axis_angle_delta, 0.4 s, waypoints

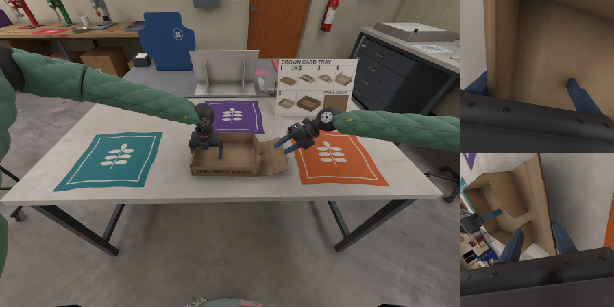R 688 -218 64, 2 69 -73, -2 -73 -69, 50. L 695 101 16, 0 2 -100, -2 -100 -2, 108. Base. Head 0 45. Camera 143 -3 588, 70 0 -71, 0 -100 0

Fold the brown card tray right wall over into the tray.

right position: 0.0 1.4 2.2; rotation: -1.00 0.04 -0.01 3.9; gripper: 4.5
left position: 0.0 0.1 -0.6; rotation: 1.00 0.02 0.05 1.4; gripper: 10.9
base: 0.0 0.0 0.0
head: 0.0 -0.1
